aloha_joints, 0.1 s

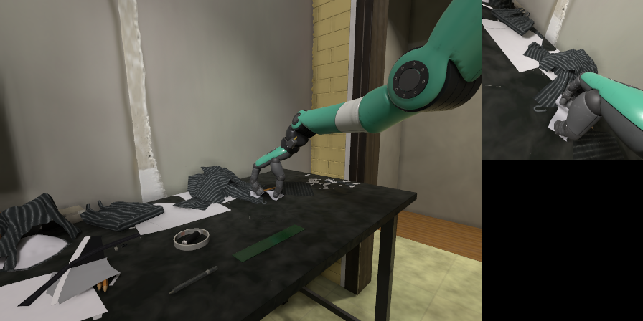R joints 20 32 52 27 -56 -49, 768 -153 770, 1 0 -100, 95 32 1, 42, tips 22 28 152, 30 90 154, 6 92 154. Camera 194 430 1036, 76 -62 -18, -64 -77 -4
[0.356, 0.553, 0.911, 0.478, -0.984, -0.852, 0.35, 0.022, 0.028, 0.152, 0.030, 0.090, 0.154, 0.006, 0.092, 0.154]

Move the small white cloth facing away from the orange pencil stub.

[0.352, 0.558, 0.894, 0.484, -0.969, -0.858, 0.27, 0.022, 0.035, 0.151, 0.030, 0.086, 0.154, 0.006, 0.089, 0.153]
